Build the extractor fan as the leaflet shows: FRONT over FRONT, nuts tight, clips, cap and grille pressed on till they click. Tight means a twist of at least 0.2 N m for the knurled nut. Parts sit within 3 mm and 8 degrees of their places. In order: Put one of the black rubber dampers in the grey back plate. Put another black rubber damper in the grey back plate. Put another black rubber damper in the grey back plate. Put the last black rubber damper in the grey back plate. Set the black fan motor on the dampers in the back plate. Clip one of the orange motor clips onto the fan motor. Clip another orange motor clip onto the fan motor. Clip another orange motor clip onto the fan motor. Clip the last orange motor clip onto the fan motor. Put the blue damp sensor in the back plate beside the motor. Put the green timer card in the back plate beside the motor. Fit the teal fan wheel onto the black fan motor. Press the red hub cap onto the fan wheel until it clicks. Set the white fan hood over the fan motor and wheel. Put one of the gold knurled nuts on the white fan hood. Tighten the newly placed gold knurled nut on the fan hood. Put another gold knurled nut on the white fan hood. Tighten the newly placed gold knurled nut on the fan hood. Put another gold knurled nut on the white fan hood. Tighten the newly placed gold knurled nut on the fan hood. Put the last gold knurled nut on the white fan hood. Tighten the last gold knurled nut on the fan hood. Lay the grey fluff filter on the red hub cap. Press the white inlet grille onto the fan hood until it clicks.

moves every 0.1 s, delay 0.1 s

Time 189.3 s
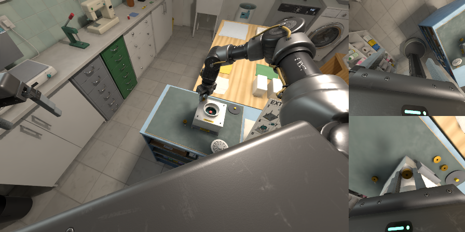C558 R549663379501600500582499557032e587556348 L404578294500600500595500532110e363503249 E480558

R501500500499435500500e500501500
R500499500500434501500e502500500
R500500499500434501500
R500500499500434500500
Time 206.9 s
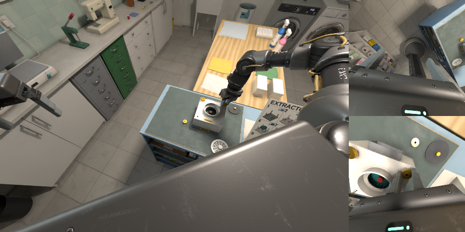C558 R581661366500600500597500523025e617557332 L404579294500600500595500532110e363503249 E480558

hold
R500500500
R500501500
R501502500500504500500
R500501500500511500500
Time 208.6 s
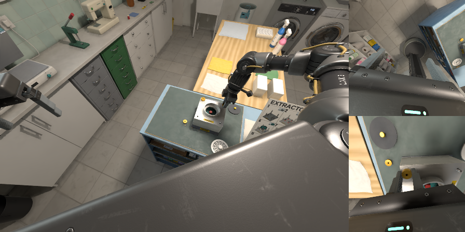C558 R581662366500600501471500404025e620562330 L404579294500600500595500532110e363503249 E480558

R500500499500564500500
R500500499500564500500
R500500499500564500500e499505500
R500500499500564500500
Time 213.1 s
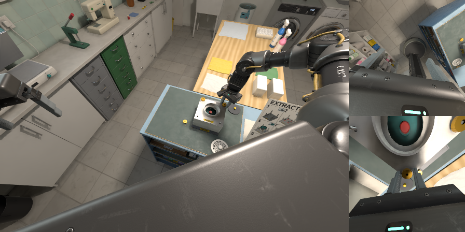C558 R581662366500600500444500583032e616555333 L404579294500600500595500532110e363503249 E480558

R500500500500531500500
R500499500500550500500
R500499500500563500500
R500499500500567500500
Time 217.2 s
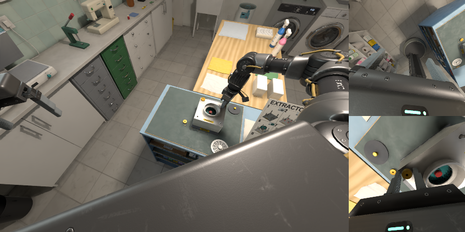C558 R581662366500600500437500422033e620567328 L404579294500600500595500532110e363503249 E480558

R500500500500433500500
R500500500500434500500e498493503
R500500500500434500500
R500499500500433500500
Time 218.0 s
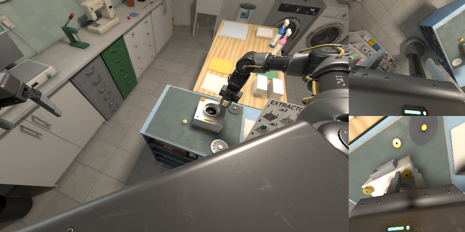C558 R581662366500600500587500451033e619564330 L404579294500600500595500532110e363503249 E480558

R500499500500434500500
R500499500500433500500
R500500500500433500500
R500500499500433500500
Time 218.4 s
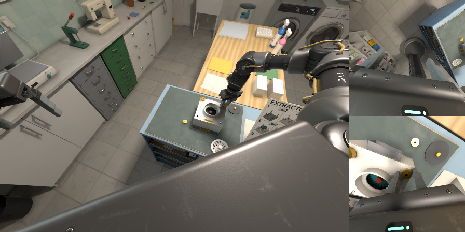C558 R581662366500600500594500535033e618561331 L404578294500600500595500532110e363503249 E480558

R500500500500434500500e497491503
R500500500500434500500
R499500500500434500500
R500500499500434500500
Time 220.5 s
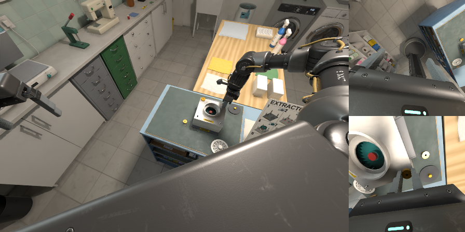C558 R581662366500600500559500580023e618559331 L404579294500600500595500532110e363503249 E480558

R500500500500567500500
R500500500500567500500e501505499
R500500500500567499500
R500500500500567499500
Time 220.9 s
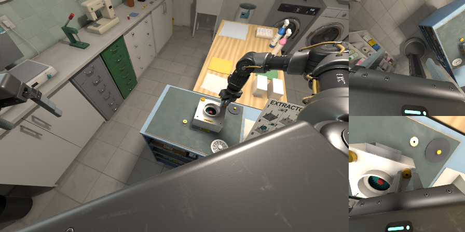C558 R581662366500600500600500507023e619562330 L404579294500600500595500532110e362503249 E480558

R500500500500566500500
R501500500500567500500
R501500500500567500500e501503499
R501500500500566500500
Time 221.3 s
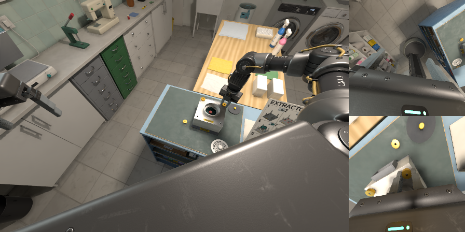C558 R581662366500600500569500428023e620564329 L404578294500600500595500532110e363503249 E480558

R501500500500567500500
R500500500500568500500
R501500500500568500500
R501500500500567500500
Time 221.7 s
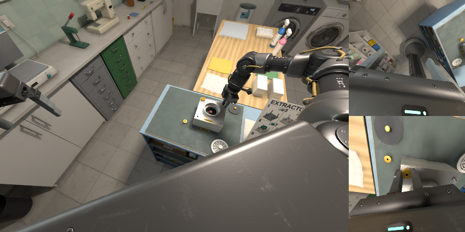C558 R581662366500600500490500401023e620566329 L404578294500600500595500532110e363503249 E480558

R501500500500566500500e500504499
R500500500500567500500
R500500500500567500500
R500500500500567500500
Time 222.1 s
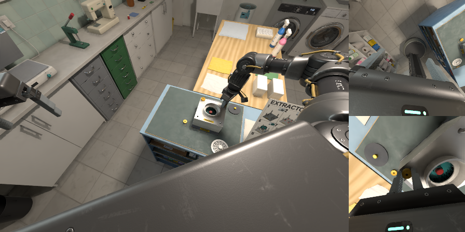C558 R581662366500600500417500444023e620568328 L404579294500600500595500532110e363503249 E480558

R500500500500566500500e500504499
R500500499500563500500
R500500499500543500500
hold
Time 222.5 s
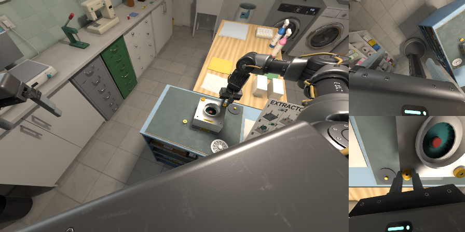C558 R581662366500600500403500525023e620570328 L404579294500600500595500532110e363503249 E480558

hold
hold
R500500500500496500514
R500500500500489500509
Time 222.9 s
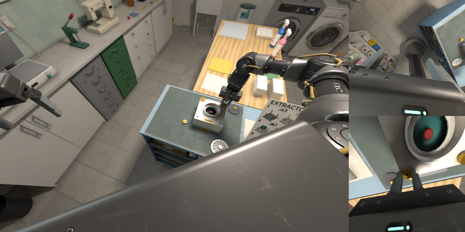C558 R581662366500600500409500542023e620570327 L404579294500600500595500532110e363503249 E480558

R500500500500470500500
R500500499500450500500
R500500499500437500500e500493502
R500499500500433500500
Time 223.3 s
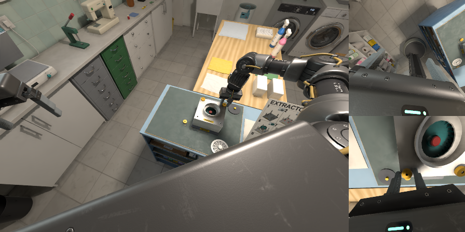C558 R581663366500600500400500509032e620570328 L404579294500600500595500532110e363503249 E480558

R500499501500434500500
R500499500499433500500
R500500500499433500500
R500500500500433500500e498492503
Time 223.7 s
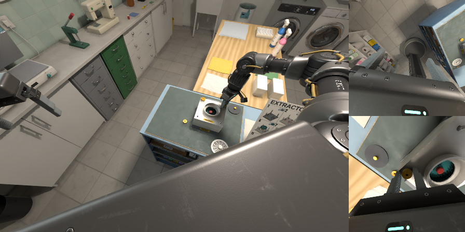C558 R581662366500600500429500430032e620567328 L404578294500600500595500532110e363503249 E480558

R500500500500433500500
R500500500500433500500
R500500500500433500500
R500500500500433500500
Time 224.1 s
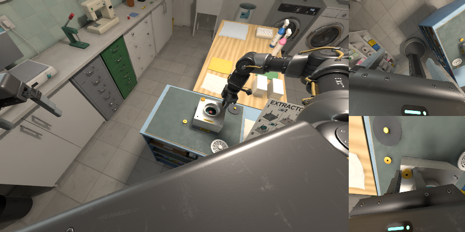C558 R581663366500600500508500400032e619565329 L404579294500600500595500532110e363503249 E480558

R500499499500433500500
R500499500500433500500e499492502
R500500500500434500500
R500500501500433500500
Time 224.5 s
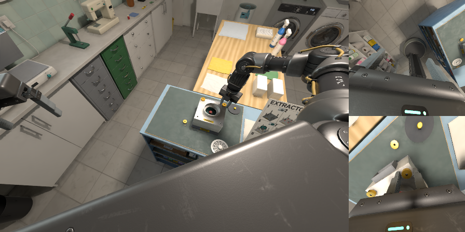C558 R581663366500600500581500441032e619564330 L404579294500600500595500532110e363503249 E480558

R500500500500433500500
R500500499500433500500e499493502
R500500499500434500500
R500499500500433500500
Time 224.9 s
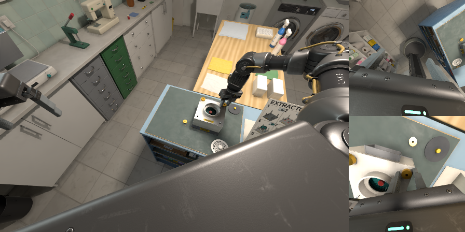C558 R581662366501600500597499524032e619561331 L404578294500600500595500532110e363503249 E480558

R500499500500433500500
R500500500499433500500e496491503
R500500500499433500500
R500500500500433500500
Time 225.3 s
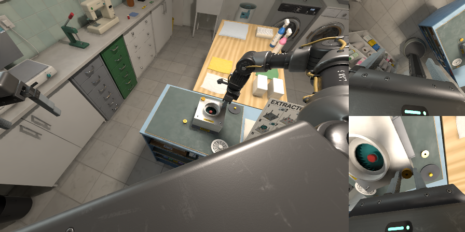C558 R581662366500600500544500590032e618558332 L404578294500600500595500532110e363503249 E480558

R500500500500433500500
R500499500500438500500
R500499500500458500500
R500500500500480500500
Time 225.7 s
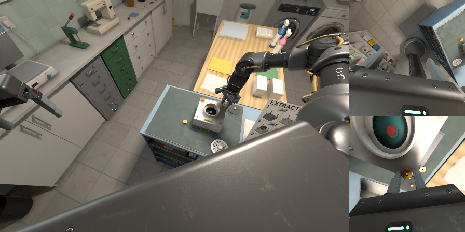C558 R581663366501600500461500592032e617557333 L404579294500600500595500532110e363504249 E480558

hold
hold
hold
R500500500500504500468
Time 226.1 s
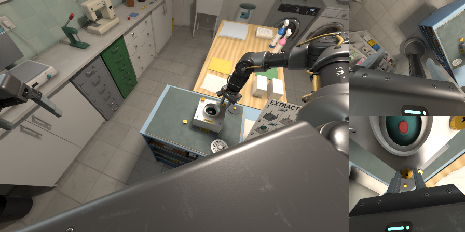C558 R581663366500600500446500584032e616556333 L404579294500600500595500532110e362504249 E480558

R500500500500511500500
R500500500500531500500e501501499
R500500499500551500500
R500500500500564500500
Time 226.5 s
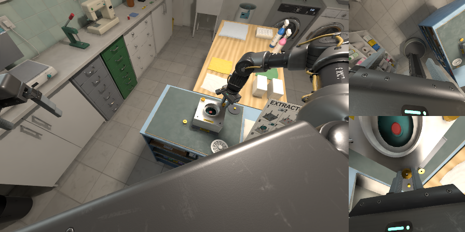C558 R581663366500600500467500595024e616557333 L404579294500600500595500532110e362503249 E480558

R500500500500567500500
R500500500500566500500e503504497
R500500500500567500500
R500500500500567500500
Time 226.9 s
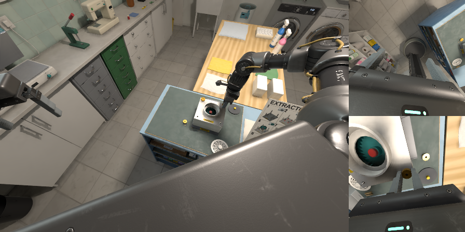C558 R581663366500600500551500586024e617559332 L404579294500600500595500532110e362503249 E480558

R500500500500567500500
R500500500501567500500
R500500500500566500500
R500500500500566500500e501504499
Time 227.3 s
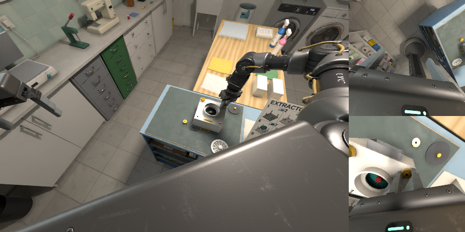C558 R581663366500600500599500516024e619561331 L404579294500600500595500532110e363503249 E480558

R500500500500566500500
R500500500500567500500
R501500500500567500500
R501500500500567500500
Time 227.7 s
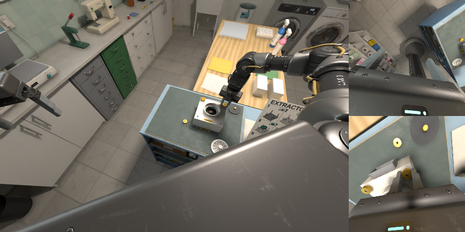C558 R581662366500600500576500435024e619563330 L404578294500600500595500532110e363503249 E480558

R501500500500566500500e501502499
R501500500500567500500
R501500500500567500500
R501500500500567500500
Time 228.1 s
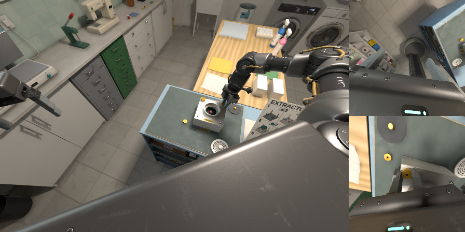C558 R581662366500600500500500400024e620565329 L404578294500600500595500532110e363503249 E480558

R501500500500567500500
R501500500500567500500
R501500500500567500500
R501500499500567500500e500503499
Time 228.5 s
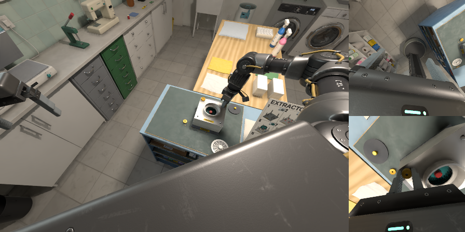C558 R581662366500600500424500435024e620567328 L404578294500600500595500532110e363503249 E480558

R501500499500567500500
R500500499500567500500
R500500499500563500500
R500500499500543500500
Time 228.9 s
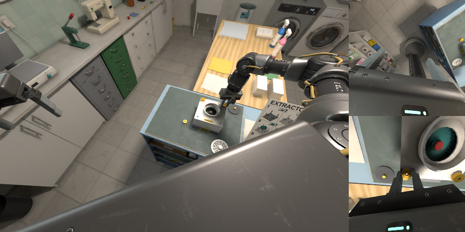C558 R581663366500600500401500517024e620570327 L404579294500600500595500532110e363503249 E480558

hold
R500500499500504500500
hold
hold
R500500499499496500515
